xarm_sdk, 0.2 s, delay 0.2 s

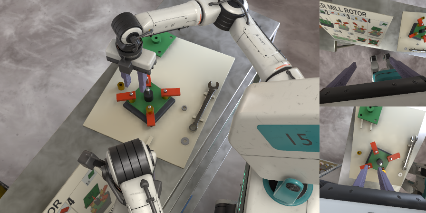R 491 -293 137, 0 0 -100, -98 17 0, 38. L 353 118 346, 0 0 -100, 0 -100 0, 128. Base. Camera 235 343 1221, 14 -47 -87, -97 -23 -3
right.set_servo_cartesian([490.5, -292.5, 137.5, 179.8, 0.1, -100.0])
right.set_gripper_position(251)
left.set_servo_cartesian([353.1, 118.0, 346.4, 180.0, 0.0, -0.1])
left.set_gripper_position(850)
base.move(0.0, 0.0, 0.0)

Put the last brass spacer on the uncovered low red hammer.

right.set_servo_cartesian([555.3, -341.2, 93.2, 180.0, -0.1, -100.0])
left.set_servo_cartesian([353.3, 118.0, 346.3, 179.9, 0.0, -0.1])
base.move(-0.2, 0.0, 0.0)
